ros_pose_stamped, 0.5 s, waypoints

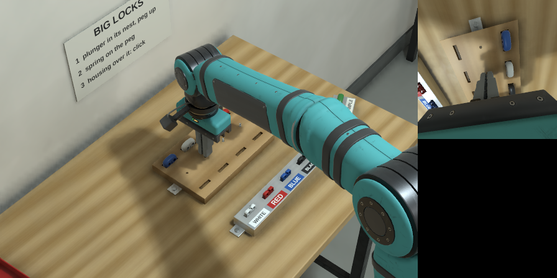R 721 75 45, 0 0 -100, 92 40 0, 3. Camera -210 479 1141, 63 -28 -72, -43 -90 -3
pose: {position: {x: 0.7214, y: 0.0748, z: 0.0446}, orientation: {x: 0.547, y: 0.837, z: -0.002, w: 0.001}}
gripper: {position: 0.0029}

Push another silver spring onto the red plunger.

pose: {position: {x: 0.6580, y: 0.0466, z: 0.0782}, orientation: {x: 0.547, y: 0.837, z: -0.001, w: 0.001}}
gripper: {position: 0.0000}
